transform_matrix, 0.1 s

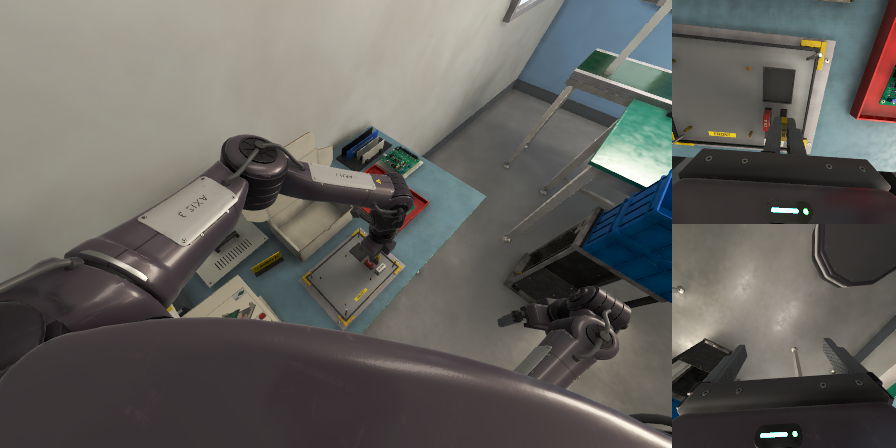R 317 -469 48, 0 0 -100, 0 100 0, 110. L 458 -52 54, 0 0 -100, 81 -59 -1, 7. Base. Head 10 58. Camera 123 10 741, 52 9 -85, 17 -99 0
right matrix: -1.000 0.000 -0.002 0.317 0.000 1.000 0.000 -0.469 0.002 0.000 -1.000 0.048; gripper: 0.110
left matrix: 0.591 0.806 -0.005 0.458 0.806 -0.591 0.003 -0.052 0.000 -0.006 -1.000 0.054; gripper: 0.007
base: 0.000 0.000 0.000
head: 0.173 1.011

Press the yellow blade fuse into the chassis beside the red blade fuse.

right matrix: -1.000 0.000 -0.002 0.318 0.000 1.000 0.001 -0.469 0.002 0.001 -1.000 0.048
left matrix: 0.591 0.806 -0.002 0.458 0.806 -0.591 0.004 -0.052 0.002 -0.004 -1.000 0.046; gripper: 0.000
head: 0.172 1.011
